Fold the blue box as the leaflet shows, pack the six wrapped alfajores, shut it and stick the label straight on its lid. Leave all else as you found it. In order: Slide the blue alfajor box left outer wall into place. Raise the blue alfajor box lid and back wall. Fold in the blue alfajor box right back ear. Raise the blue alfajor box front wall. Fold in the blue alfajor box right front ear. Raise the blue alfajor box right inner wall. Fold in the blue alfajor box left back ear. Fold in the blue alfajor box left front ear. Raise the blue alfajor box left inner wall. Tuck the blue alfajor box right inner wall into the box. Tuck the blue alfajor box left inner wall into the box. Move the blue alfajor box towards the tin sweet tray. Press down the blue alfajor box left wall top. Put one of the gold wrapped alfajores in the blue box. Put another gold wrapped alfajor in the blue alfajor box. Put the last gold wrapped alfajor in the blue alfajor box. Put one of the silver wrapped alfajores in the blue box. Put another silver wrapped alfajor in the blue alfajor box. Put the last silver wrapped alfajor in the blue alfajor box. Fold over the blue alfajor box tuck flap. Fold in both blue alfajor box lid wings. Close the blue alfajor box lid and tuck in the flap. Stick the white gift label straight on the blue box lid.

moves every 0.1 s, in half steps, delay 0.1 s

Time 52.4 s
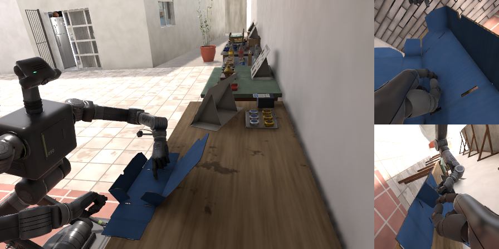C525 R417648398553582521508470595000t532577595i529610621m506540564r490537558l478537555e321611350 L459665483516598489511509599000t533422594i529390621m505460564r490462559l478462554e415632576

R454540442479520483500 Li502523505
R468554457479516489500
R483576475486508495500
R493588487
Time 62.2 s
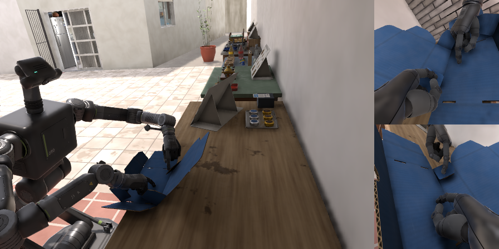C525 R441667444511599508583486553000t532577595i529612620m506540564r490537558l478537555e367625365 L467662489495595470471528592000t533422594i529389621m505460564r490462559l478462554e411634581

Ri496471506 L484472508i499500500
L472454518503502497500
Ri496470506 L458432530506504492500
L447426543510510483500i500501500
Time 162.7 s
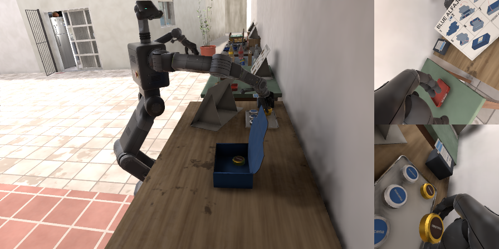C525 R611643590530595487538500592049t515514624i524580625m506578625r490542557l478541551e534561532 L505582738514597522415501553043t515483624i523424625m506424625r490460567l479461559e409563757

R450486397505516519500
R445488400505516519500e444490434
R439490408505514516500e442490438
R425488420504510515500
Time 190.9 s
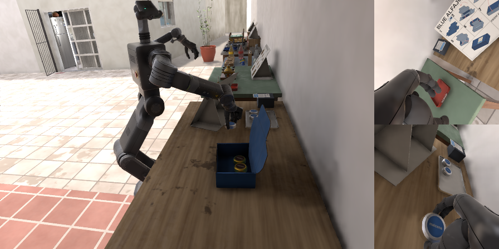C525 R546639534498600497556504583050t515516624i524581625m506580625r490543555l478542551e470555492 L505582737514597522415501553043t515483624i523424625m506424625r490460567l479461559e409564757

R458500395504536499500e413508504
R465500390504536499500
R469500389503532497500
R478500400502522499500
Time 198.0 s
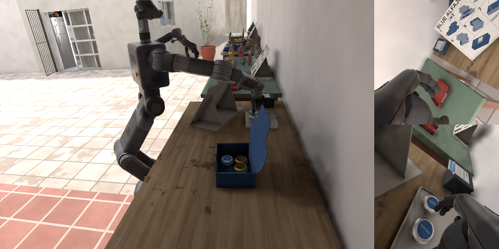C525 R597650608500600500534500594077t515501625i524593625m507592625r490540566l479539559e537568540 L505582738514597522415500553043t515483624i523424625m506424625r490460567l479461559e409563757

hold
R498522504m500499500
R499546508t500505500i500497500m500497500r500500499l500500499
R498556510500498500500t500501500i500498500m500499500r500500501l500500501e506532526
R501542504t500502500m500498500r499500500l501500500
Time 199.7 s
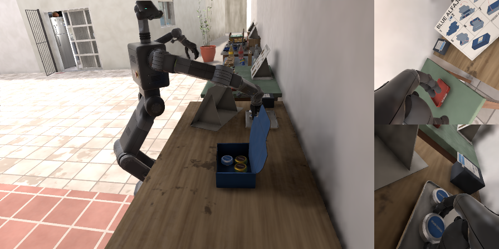C525 R597662610500600500533500594055t515513625i524583626m506583625r490540565l479539559e538575545 L505582738514597522415500553043t515483624i523424625m506424625r490460567l479461559e409564757

Rt501512499i500495500m500494499r500500497l501500497
Rt501515498i499493500m500493499
Rr500500497
Rt501514498i499491499m500492499r500500497l501500498
Rl501500498
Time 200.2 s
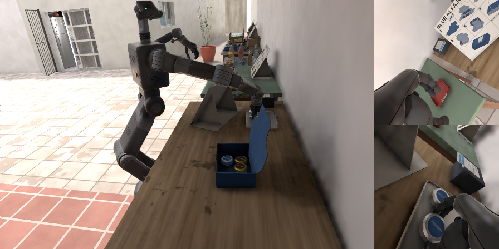C525 R597662610500600500533500594051t515516624i523582626m506581625r490540563l479539557e538575545 L505582738514597522415500553043t515483624i523424625m506424625r490460567l479461559e409564757

R499494498r500500497l500500498
R499490498t500514498r500500497l500500498
R499474498
R497456500r500501498l500501498
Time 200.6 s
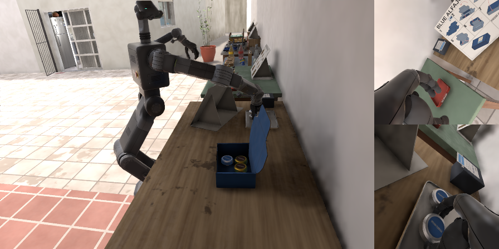C525 R597661610500600500533500594050t515516624i524581625m506580625r490540560l479539554e538575545 L505582738514597522415500553043t515483624i523424625m506424625r490460567l479461559e409564757

R497436490
R495426471
R490430446500502500500t501514498r499501499l500501499e483454447
R484446426e472462437
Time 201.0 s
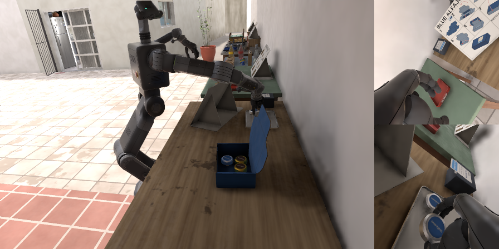C525 R597651608501600500533500594050t515516624i524581625m506581625r491541558l479540552e537569540 L505582738514597522415500553043t515483624i523424625m506424625r490460567l479461559e409564757

R481462407498504501500e462472431
R481478394498508501500r500501499l500501499e455484428
R481484387498512501500e446484428
R478488384498514501500
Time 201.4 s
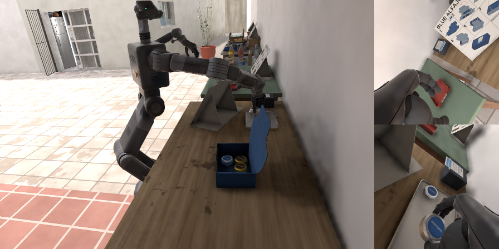C525 R593643591500600499536501593050t515516624i524581625m506581625r490542557l478541551e530563526 L505582738514597522415500553043t515483624i523424625m506424625r490460567l479461559e409564757

R475488386498514501500
R470492396498512501500
R457492406498510501500
R436492418498508501500
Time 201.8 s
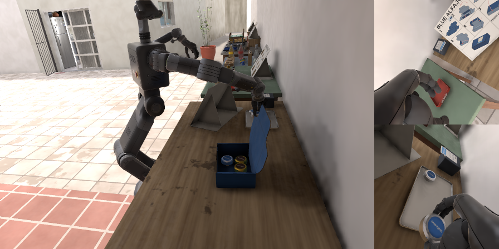C525 R589641569500600499545501590050t515516624i524581625m506580625r490542556l478542551e519561513 L505582738514597522415500553043t515483624i523424625m506424625r490460567l479461559e409563757

R416490429498508501500
R404490436498506501500
R397492442498506501500
R393494445e395488453
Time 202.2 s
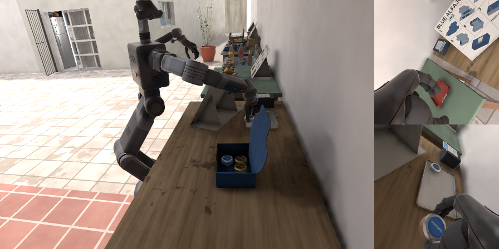C525 R574640554500600498549502587050t515516624i524581625m506580625r490542556l478542551e502559502 L505582738514597522415500553043t515483624i523424625m506424625r490460567l479461559e409563757

R395496443500506503500e390490460
R400496440500506503500e388494470
R409496432500508503500e389492477
R424498422498508501500
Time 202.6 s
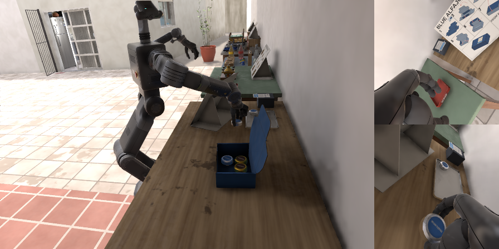C525 R554639543499600497553503585050t515516624i524581625m506581625r490542556l478542551e481556494 L505582738514597522415501553043t515483624i523424625m506424625r490460567l479461559e409564757

R445498413500512500500
R458500403501516502500
R466498394501520502500
R471498387502524499500
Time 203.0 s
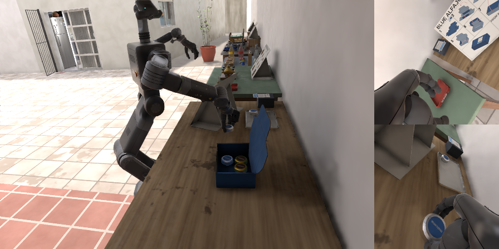C525 R541639526499600497559503581050t515516624i524581625m506581625r490542556l478542551e463556492 L505582737514597522415501553043t515483624i523424625m506424625r490460567l479461559e409563757

R474498385502526499500
R474500385503528497500
R476500388502524499500
R480500393502520499500
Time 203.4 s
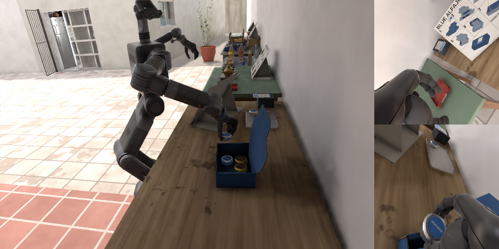C525 R536639504499600499572501570050t515516624i524581625m506580625r490542556l478542551e452558493 L505582737514596522415501553043t515483624i523424625m506424625r490460567l479461559e409563757

R487500405500512500500
R493504415500506500500
R501512428
R508520440
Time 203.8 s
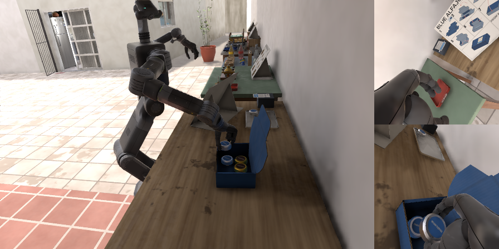C525 R532639484500600501578500562050t515516624i524581625m506580625r490542556l478542551e450562493 L505582737514596522415501553043t515483624i523424625m506424625r490460567l479461559e409563757

R510518456
R508510478
hold
hold
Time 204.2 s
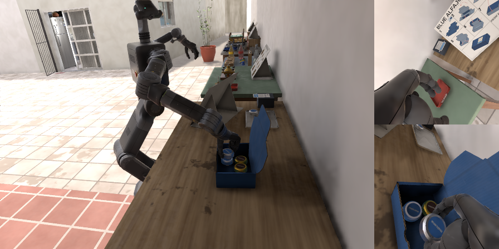C525 R534643474500600501578499562050t515516624i524581625m506580625r490542556l478542551e456566493 L505582737514596522415500553043t515483624i523424625m506424625r490460567l479461559e409563757

R500496503
hold
hold
R503498503
R504498505
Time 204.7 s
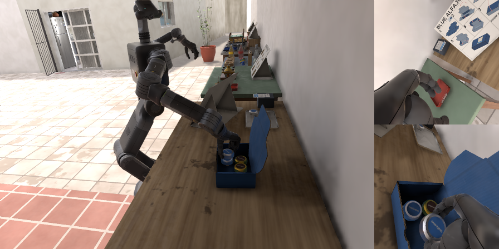C525 R533643474500600500578500562050t515516624i524581625m506580625r490542556l478542551e456566493 L505582737514596522415500553043t515483624i523424625m506424625r490460567l479461559e409563757

hold
hold
hold
R503538503
R501576502
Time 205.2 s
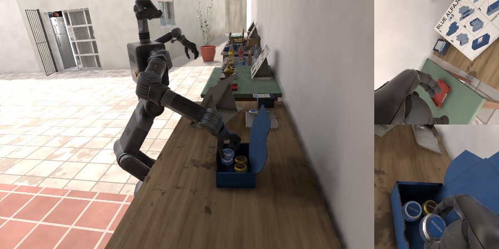C525 R534643475500600500578500562050t515516624i524581625m506580625r490542556l478542551e456566493 L505582737514596522415500553043t515483624i523424625m506424625r490460567l479461559e409563757

R503586500
R503568500
R501546502
R500532503
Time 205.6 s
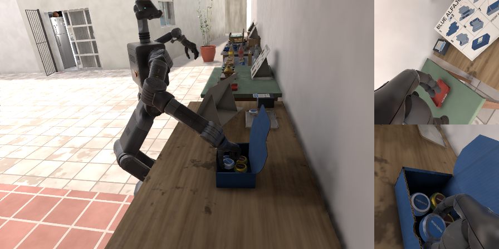C525 R534657475500600501578500562050t515516624i524581625m506581625r490542556l478542551e461574494 L505582737514596522415500553043t515483624i523424625m506424625r490460567l479461559e409563757

R500516503t502514498r500501499e499524506
R501506502t502511499i500494500m500494499e492518506
R501500502t500504500i500498500m500498500r499500500
Rt499500500i500501500m500501500r500499501
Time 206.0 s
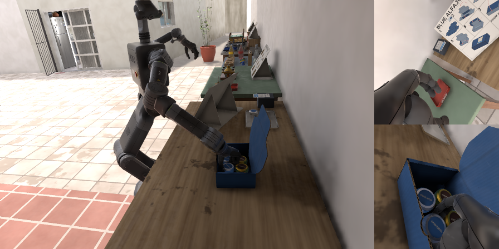C525 R534662475500600500578500562050t515516624i524581625m506580625r490543556l478542551e461579495 L505582737514596522415500553043t515483624i523424625m506424625r490460567l479461559e409564757

Rt499499500m500502500
Rt500499500i500502500m500502500
Rt500498500i500502500m500502500
Ri500502500m500502500
hold
Rt500496500i500502500m500502500r500499502l500499502
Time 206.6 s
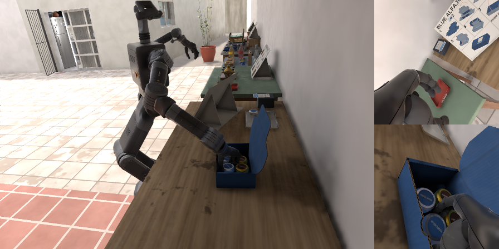C525 R534662475500600500578500562057t515512625i524584626m507584625r490542556l478542551e461579495 L505582737514596522415501553043t515483624i523424625m506424625r490460567l479461559e409564757

R501496502i500501500m500501500l500499503
R501490502r500499506l501498506
R500464503r500499504l500499504
R500436503l500500502
R500414503r500500502l500500502
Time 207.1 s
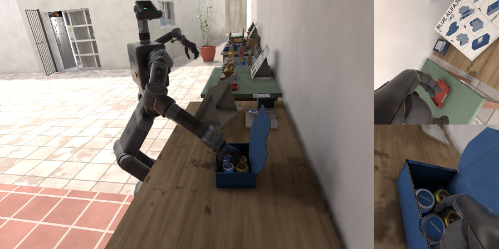C525 R534660475500600500578500562062t515509625i524585626m507585625r490540562l478540556e461577495 L505582737514596522415500553043t515483624i523424625m506424625r490460567l479461559e409564757

R501410507t500497500i500503500m500503500r500500502
R497422528r500500502
R494440553t500497500i500503500m500503500r500500502l501500501
R497462582t500497500i500503500m500503500r500500502l501500501
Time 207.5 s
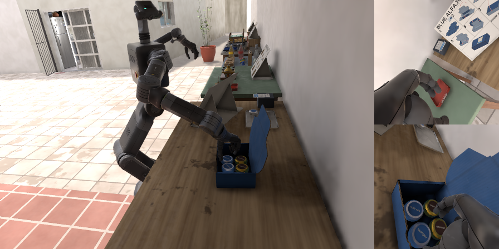C525 R534644476500600500578500562066t515506625i524587626m507587625r490540564l478540558e454569493 L505582737514596522415500553043t515483624i523424625m506424625r490460567l479461559e409564757

R505478601500498500500t500496500i500503500m500503500
R514490612500490500500l500499501
R520496617498482501500i500502500m500502500
R527498619497476503500
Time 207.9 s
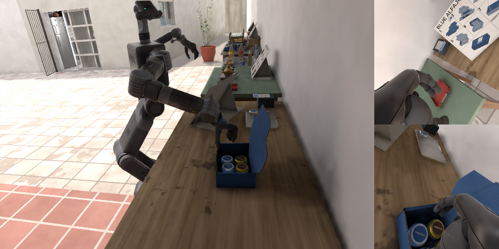C525 R534639494500600500577500564073t515503625i524591626m507591625r490540566l479539559e448563494 L505582737514596522415500553043t515483624i523424625m506424625r490460567l479461559e410564757

R530500620498474504500t500499500i500502500m500502500
R533498620498472504500
R534498619498472501500
R537498612498476501500
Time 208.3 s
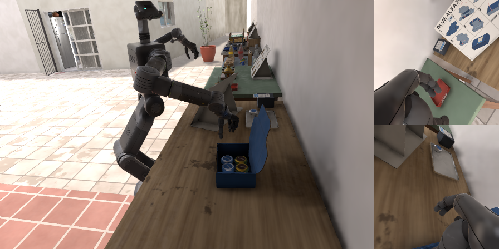C525 R539639517498600498565503576076t515501625i524593626m507592625r490540566l479539559e457559492 L505582737514596522415500553043t515483624i523424625m506424625r490460567l479461559e410564757

R540498607500482500500
R554500598500486500500
R567500590502488499500
R585500583502490499500
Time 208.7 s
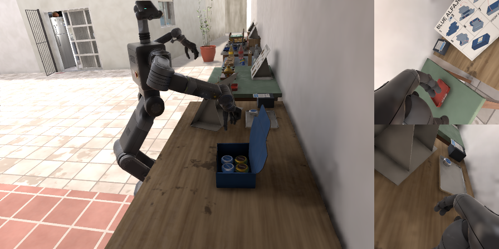C525 R547639537498600496554504584077t515501625i524593626m507593625r490540566l479539559e472558492 L505582737514596522415501553043t515483624i523424625m506424625r490460567l479461559e409564757

R596500577502492499500
R602502572500492500500
R602502569500492500500
R602504572502492499500
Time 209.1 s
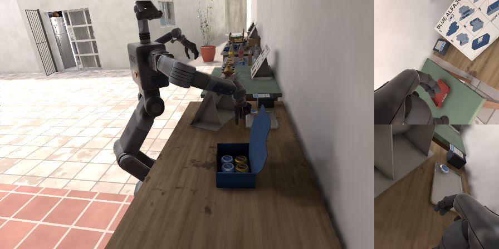C525 R564639552498600497548503587077t515501625i524593626m507593625r490540566l479539559e495558498 L505582738514596522415500553043t515483624i523424625m506424625r490460567l479461559e409564757

R599504574500494497500
R589504578500492497500e595502570
R578502584500492497500e588502573
R557504590502490499500e572502570
